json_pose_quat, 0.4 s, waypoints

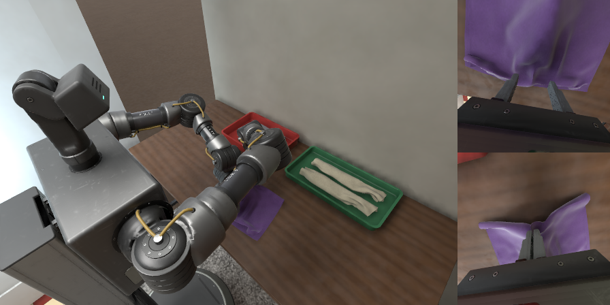R 562 -17 900, 0 0 -100, 5 -100 0, 2. L 402 -26 882, 1 -1 -100, 4 -100 1, 60. Base. Camera 54 -508 1755, 45 58 -68, 73 -67 -9
{"right": {"position": [0.562, -0.017, 0.900], "rotation": [0.001, 1.000, 0.023, -0.002], "gripper": 0.002}, "left": {"position": [0.402, -0.026, 0.882], "rotation": [0.004, 1.000, 0.022, 0.006], "gripper": 0.060}, "base": [0.000, 0.000, 0.000]}

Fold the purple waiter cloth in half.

{"right": {"position": [0.559, -0.018, 0.913], "rotation": [0.000, 1.000, 0.023, -0.016], "gripper": 0.000}, "left": {"position": [0.403, -0.027, 0.884], "rotation": [0.004, 0.999, 0.021, 0.033], "gripper": 0.063}}
